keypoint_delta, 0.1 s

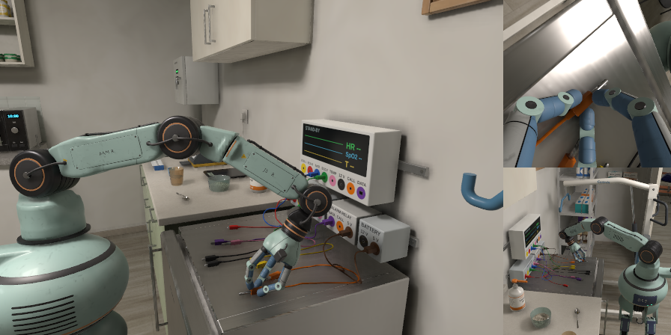R 12 464 668, -54 83 -15, -64 -28 72, 15, tips 0 -15 146, 13 8 147, -14 8 147. Base. Camera 483, 0 24 97, 100 0 0

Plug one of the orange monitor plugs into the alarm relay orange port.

R500500501498499501503502494t500501500i498498500m502499499
